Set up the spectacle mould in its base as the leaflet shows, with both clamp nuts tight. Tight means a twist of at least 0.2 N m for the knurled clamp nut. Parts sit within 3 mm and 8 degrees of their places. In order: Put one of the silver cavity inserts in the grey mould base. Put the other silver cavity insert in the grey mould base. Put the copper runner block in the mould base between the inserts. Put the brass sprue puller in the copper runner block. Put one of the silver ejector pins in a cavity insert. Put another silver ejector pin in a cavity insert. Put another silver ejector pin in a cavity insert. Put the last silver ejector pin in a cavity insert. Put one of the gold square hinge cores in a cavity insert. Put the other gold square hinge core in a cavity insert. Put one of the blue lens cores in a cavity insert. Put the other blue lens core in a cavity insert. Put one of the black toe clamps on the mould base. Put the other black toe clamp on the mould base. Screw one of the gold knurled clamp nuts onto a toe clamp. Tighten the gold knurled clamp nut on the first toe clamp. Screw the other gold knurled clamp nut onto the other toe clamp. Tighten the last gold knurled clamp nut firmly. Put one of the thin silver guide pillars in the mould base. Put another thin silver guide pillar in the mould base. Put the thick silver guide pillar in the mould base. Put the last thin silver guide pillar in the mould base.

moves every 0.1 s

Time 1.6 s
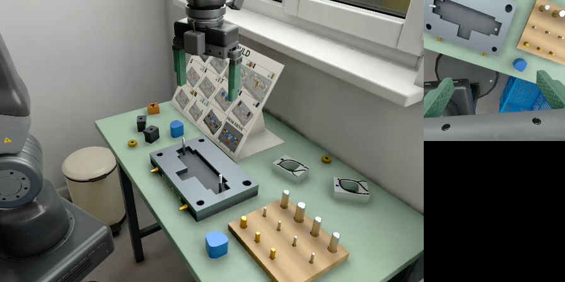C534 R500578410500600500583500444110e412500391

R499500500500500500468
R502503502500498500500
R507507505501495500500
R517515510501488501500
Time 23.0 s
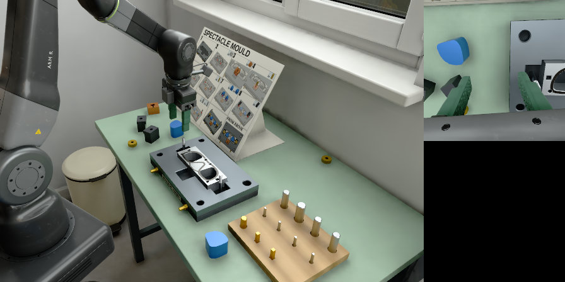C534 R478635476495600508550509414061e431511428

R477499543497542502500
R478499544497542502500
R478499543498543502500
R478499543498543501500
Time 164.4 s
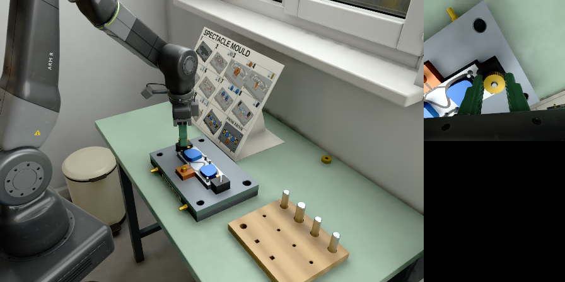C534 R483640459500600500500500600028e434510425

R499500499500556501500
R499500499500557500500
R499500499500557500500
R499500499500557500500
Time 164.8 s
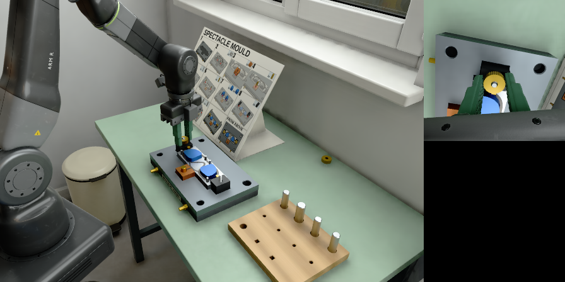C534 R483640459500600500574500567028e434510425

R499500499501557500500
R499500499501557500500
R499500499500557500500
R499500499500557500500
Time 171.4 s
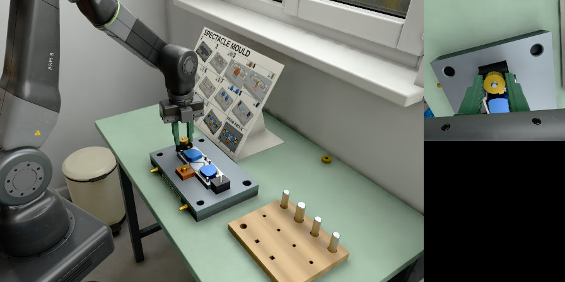C534 R483640459500600500596500528027e434510425

R499500499500556500500
R499500499500556500500
R499500499500555500500
R499500499500555500500
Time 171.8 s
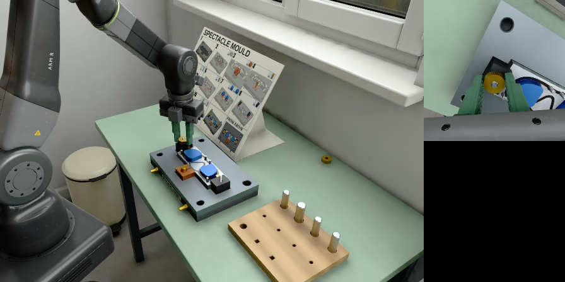C534 R483640459501600500586500449027e434510425

R499500499500556500500
R499500499500556500500
R499500499500555500500
R499500499500555500500
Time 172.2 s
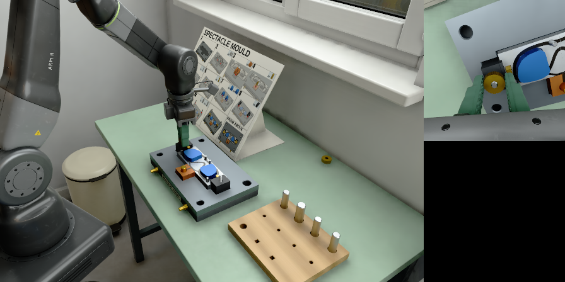C534 R483640459500600500522500402027e434510425

R499500499500555500500
R499500499500556500500
R499500499500554500500
R499500499500545500500
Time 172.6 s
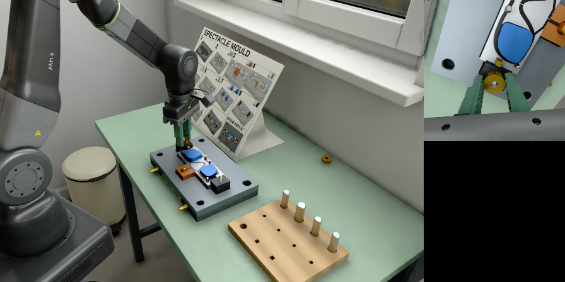C534 R483640459500600499444500417027e434510425

R499500499500534500500
R500500498500520500500
hold
hold
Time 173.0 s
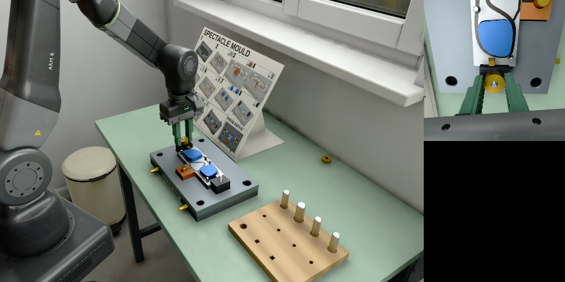C534 R483640459500600500421500439026e434510425

hold
R499500499500506500500
R499500499500511500500
R499500499500509500500
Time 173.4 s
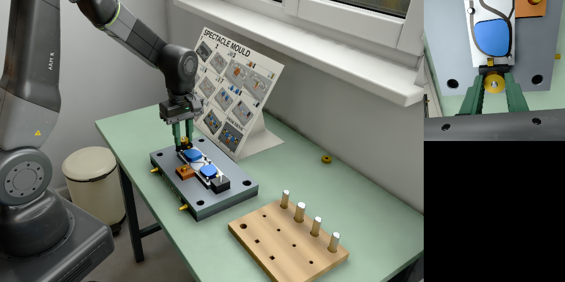C534 R483640459500600500416500446026e434510425

hold
hold
R500500498500501500514
R500500498500501500511
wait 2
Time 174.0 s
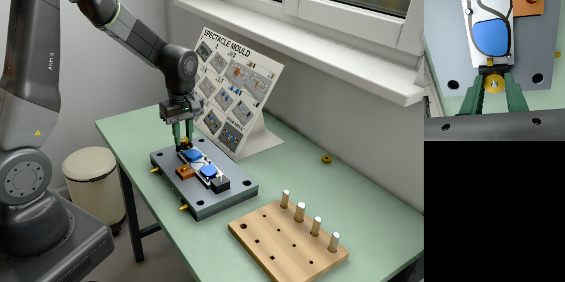C534 R483641458500600500415500448035e434510425

hold
R499499500
hold
hold
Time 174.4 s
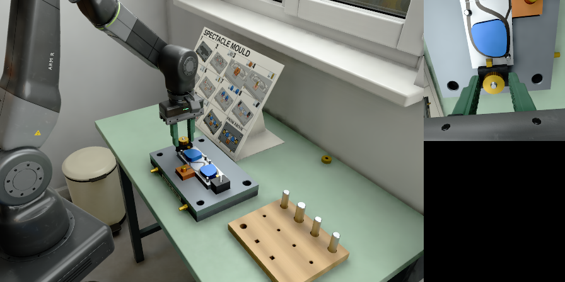C534 R483641458500600500415500448037e434510425

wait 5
R499492500
R499482500
R499468500
R502459499500499499512
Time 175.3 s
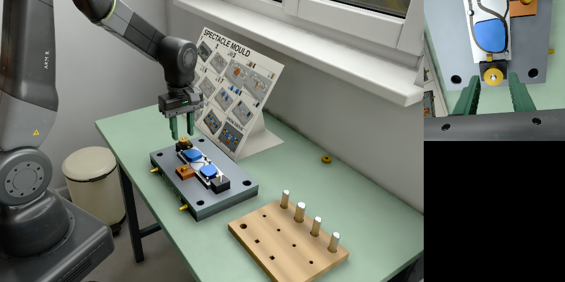C534 R483636459500600500415500448037e431508421

R516459498501493498500
R531466497501485497500
R545480497501479496500
R553492497502475495500
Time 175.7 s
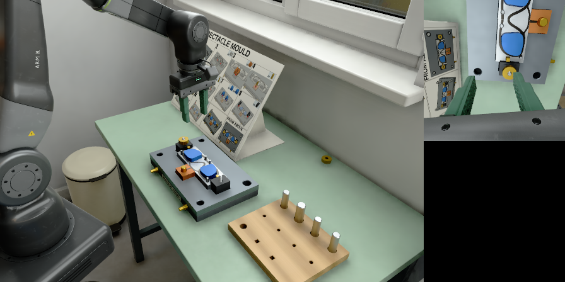C534 R494619458504600502426504433049e430506415

R557499496502474494500
R557499496501474493500
R557499496500473493500
R557498496500473493500
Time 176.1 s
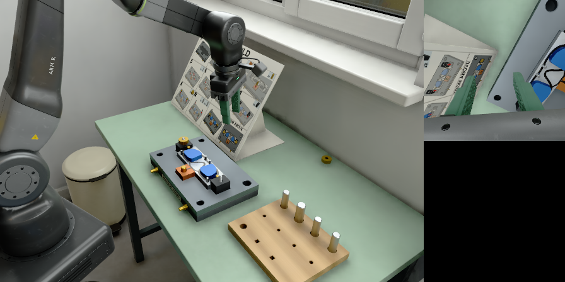C534 R519619456511599507458511410049e443511418

R557498496500474492500
R556498496499474492500
R556498496498474491500
R556498496498474491500
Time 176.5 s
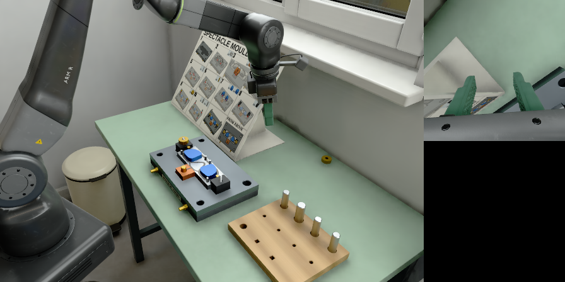C534 R544618455518598511497512401049e456518420

R556498496498474491500
R556499496498474491500
R556502497497475490500
R553508498497477491500
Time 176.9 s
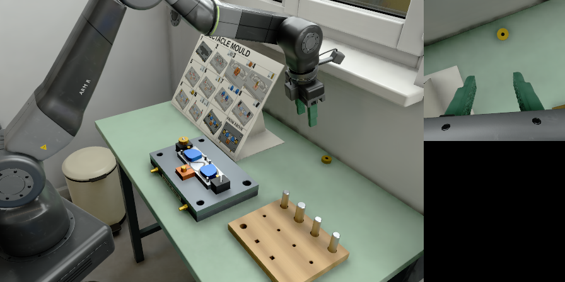C534 R568619453525596516535506407049e470528421

R542524500498483493500
R530540502498489495500
R518548505499494497500
R510548505500498498500
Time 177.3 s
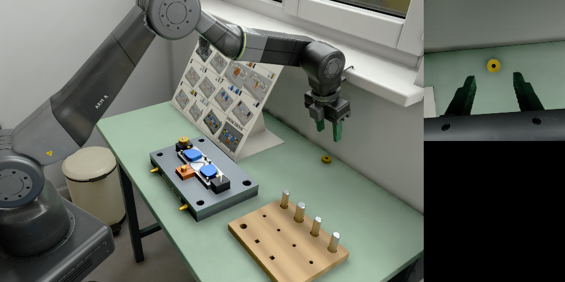C534 R583633454528594518553500415049e483542423

R504538503
R501525502
R500511501
R499503501
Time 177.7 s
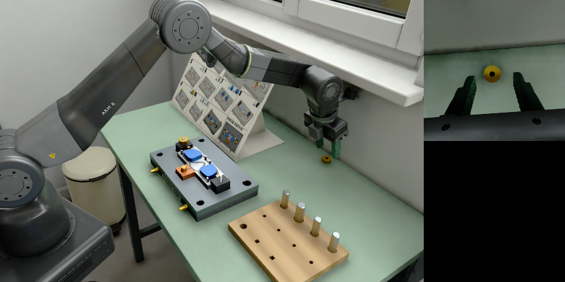C534 R585646455529594518553500415049e487548425

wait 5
R499498500
hold
hold
hold
R499504501
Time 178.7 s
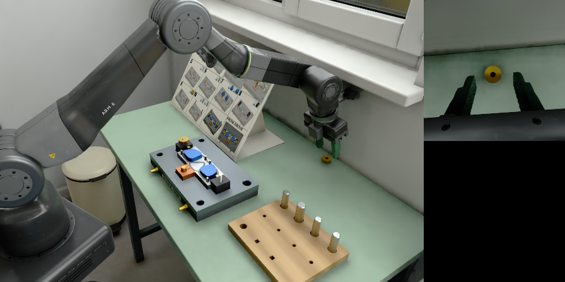C534 R585646455529594518553500415049e487548425

R499510502
R501517503
R502519503
R501515502
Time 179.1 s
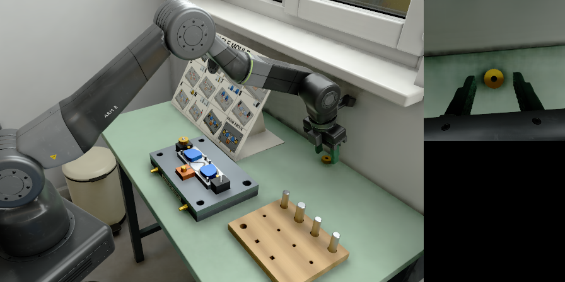C534 R585652456529594518553500415049e489552427

R500508501
hold
hold
R499498500500500500460
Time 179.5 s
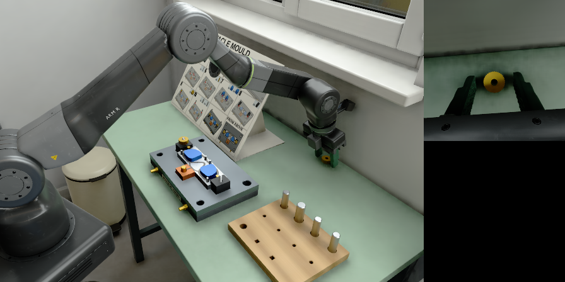C534 R586655456529594518553500415049e490554427

R499499500500500500460
R499499499500500500460
R499499499500500500460
R499498500500500500471
R499498500
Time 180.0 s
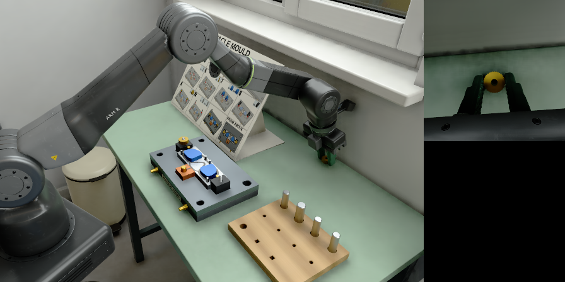C534 R586655456529594518553500415028e490554427

hold
hold
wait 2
R499491500
R497483499500499500500
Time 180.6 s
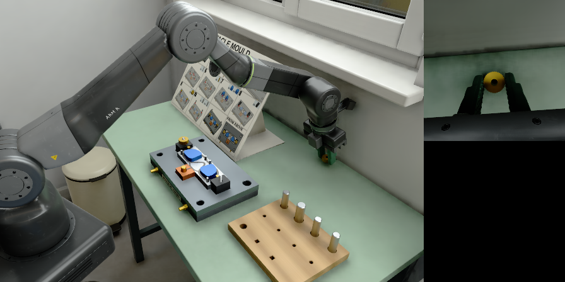C534 R586652456529594518553500415028e489553427

R488476495497491500500
R477475489494482501500
R466478483492473503500
R458484479491466504500
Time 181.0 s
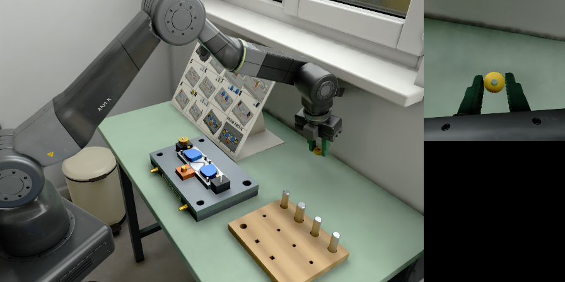C534 R575643451521596517576495435028e484543424

R454487477491462504500
R454487477492461504500
R454487477493461505500
R454487478495460505500
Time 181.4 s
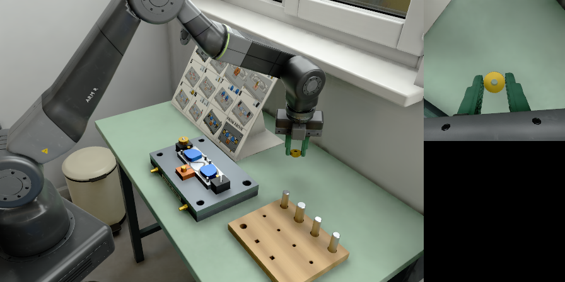C534 R556638441506599515599496487028e476532418

R454487478497460506500
R454487477498461506500
R454487477500461506500
R453487477501460506500
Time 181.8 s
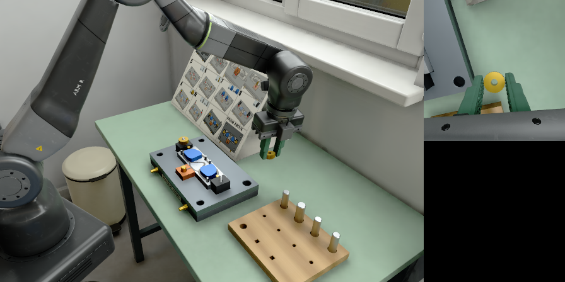C534 R539634433493599513593502537028e467523413

R453487477503460506500
R454486478504461507500
R454486478506461507500
R455488478507462507500
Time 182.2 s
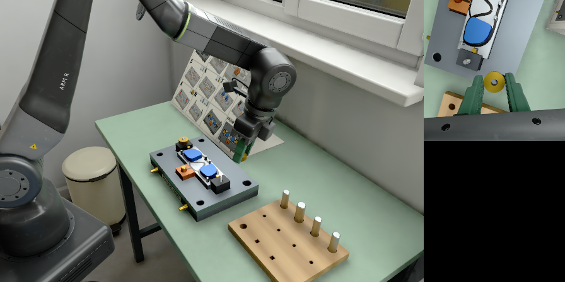C534 R520628424477597510557505582028e459516408

R462497480507468506500
R471508485506476505500
R483516492503487503500
R493517497501495501500
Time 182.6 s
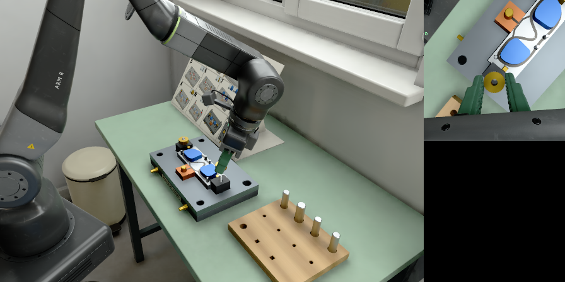C534 R508632418467594508523500597028e457514406

R498510500
hold
hold
R500502500
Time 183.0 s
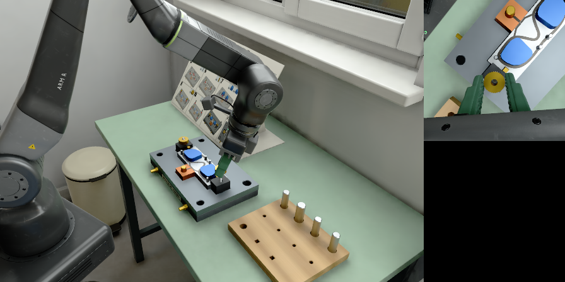C534 R508633418467594508523500597028e458515407

R500504501499501501500
R500505501
R499503500
R499503500
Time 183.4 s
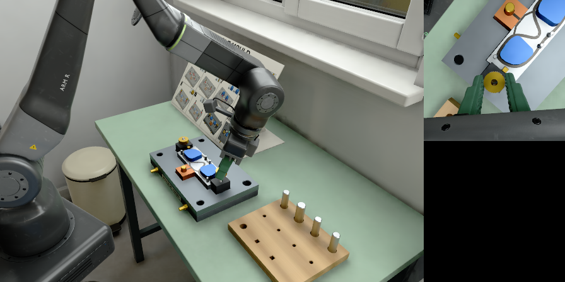C534 R508635418466594507524501597028e460517407

R499503500
hold
hold
hold
R500503500
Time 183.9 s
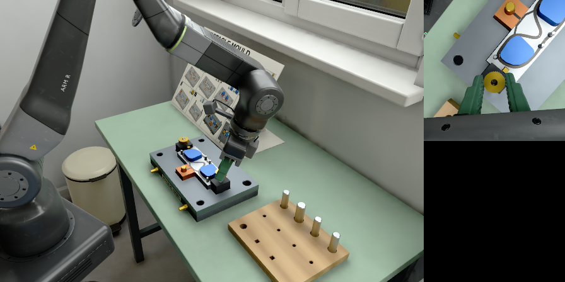C534 R508636418466594507524501597028e461517407

R500506500
R500506500
R500504500500500500515
R500502500501500499508
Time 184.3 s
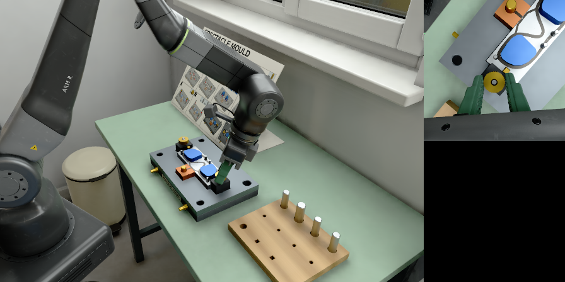C534 R508638418466594507524501597028e462518408

hold
hold
hold
hold
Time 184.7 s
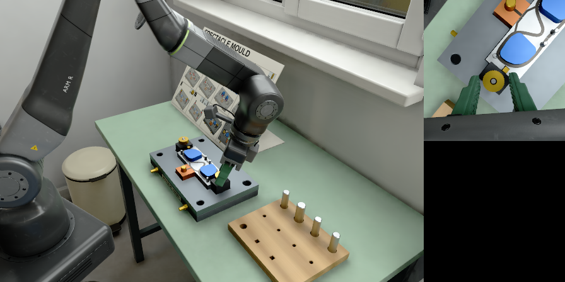C534 R508639418466594508524500597036e462518408

R498499500499500498500
R499500500498500491500
R499500500496500482500
R499500500495500477500
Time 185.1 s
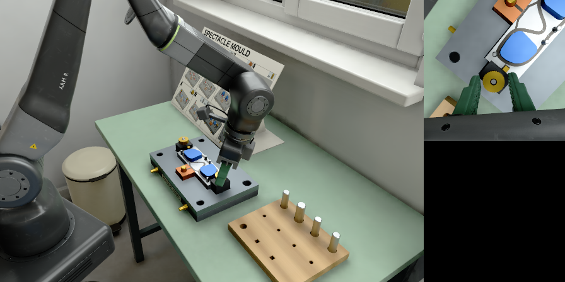C534 R508639418475597506524500597036e456515408

R499500500495500477464
R500500500497500486500
R499499500499500495500
R500500500
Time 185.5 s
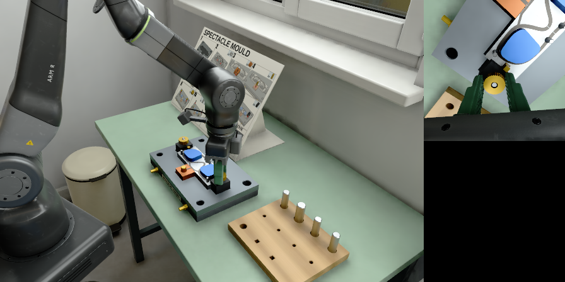C534 R508639418499600500524500597028e448511408

hold
hold
R500500500500513499500
R500500500500528499500
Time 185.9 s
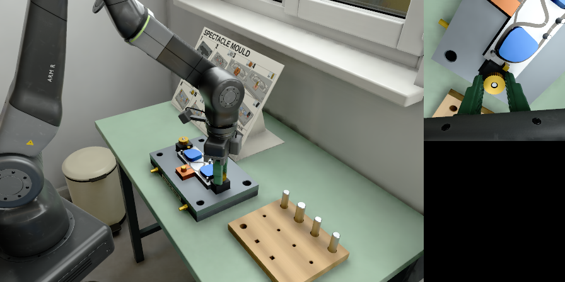C534 R508639418500600500536500593028e448511408

R500500500500543500500
R500500500500553500500
R500500500500558500500
R500500500500559500500
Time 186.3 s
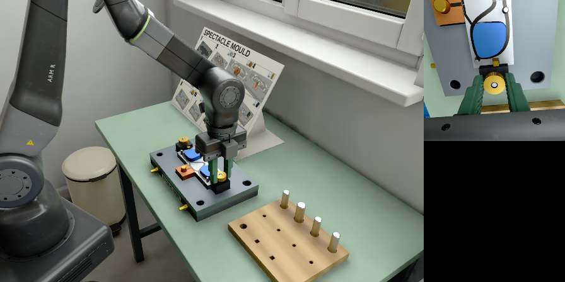C534 R508639418500600500591500541028e448511408

R500500500500559500500
R500500500500559500500
R500500500500559500500
R499500500500559500500
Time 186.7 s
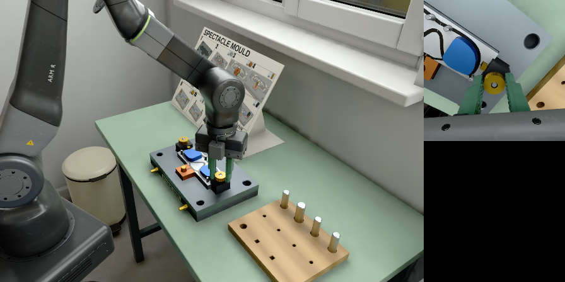C534 R508639418500600500590500457028e448511408

R499500500500559499500
R499500500500559500500
R499500500500559500500
R499500500500559500500
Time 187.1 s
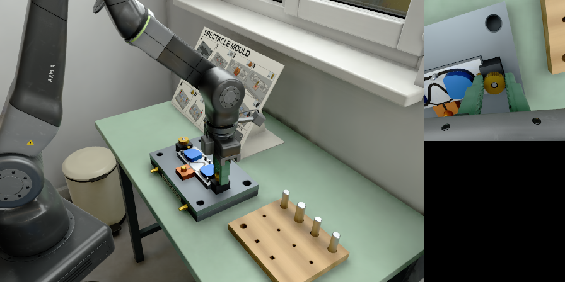C534 R508640418500600500526500403028e448511408

R499500500500559500500
R499500500500559500500
R499500500500559500500
R499501501500559500500
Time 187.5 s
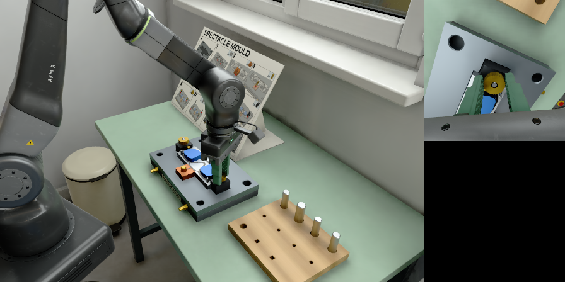C534 R508640418500600500452500412028e448511408

R499501501500559500500
R499501501500559500500
R499501501500559500500
R499501501500559500500
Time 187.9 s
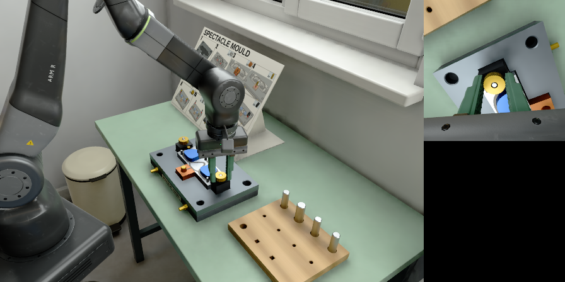C534 R508640418500600500400500491028e448511408

R499501501500559500500
R500501501500558500500
R500501501500549500500
R500501501500536500500
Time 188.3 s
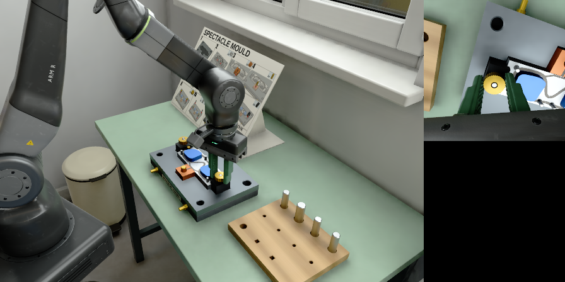C534 R508640418500600500422500563028e449511408

R500501501500520499500
hold
hold
hold
R500501501500500500514
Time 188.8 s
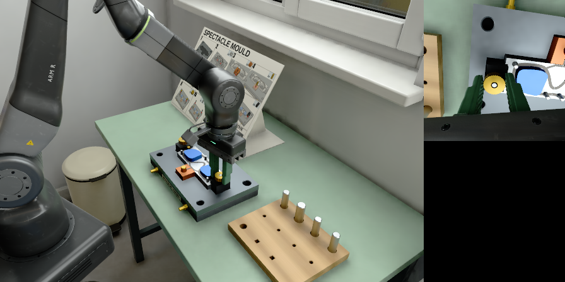C534 R508640418500600500430500572028e448511408

R500501501500500500508
hold
hold
hold
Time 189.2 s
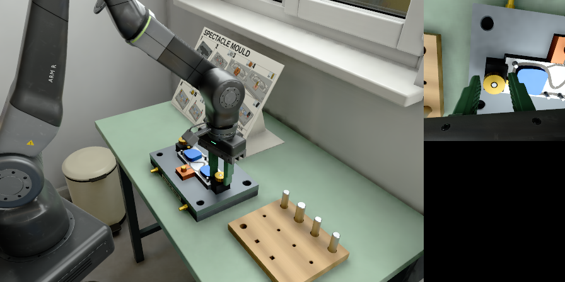C534 R508640418500600500430500572036e449511409

hold
R499498500500492500500
R499498500500480500500
R499498500500466500500
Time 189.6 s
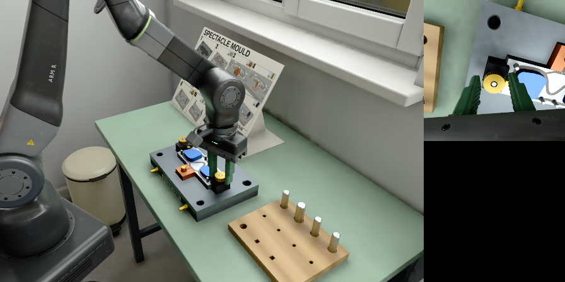C534 R508640418500600500418500557036e449511409

R499499499500454500500
R499500499501446500500
R499500500501443500500
R499499500500443500500
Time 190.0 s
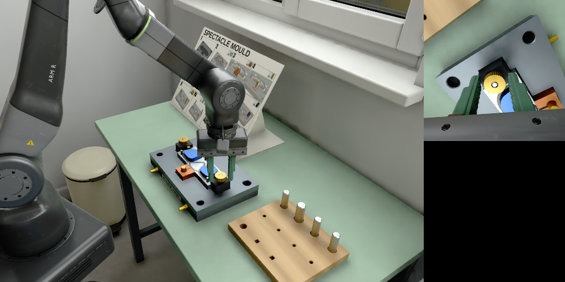C534 R508640418500600500400500492036e449511408

R499499500500443499500
R499499500500443500500
R499500500500444500500
R500500500500444500500
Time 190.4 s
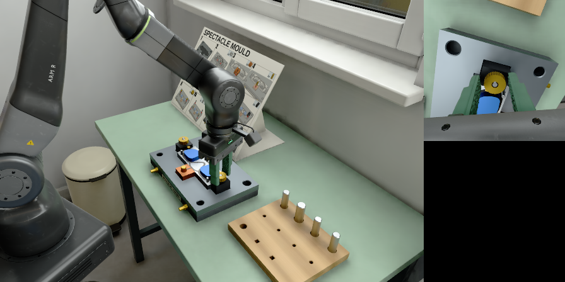C534 R508640418500600500448500415036e448511408

R499499500500443500500
R499499500500443500500
R499499500500443500500
R499500499500443500500
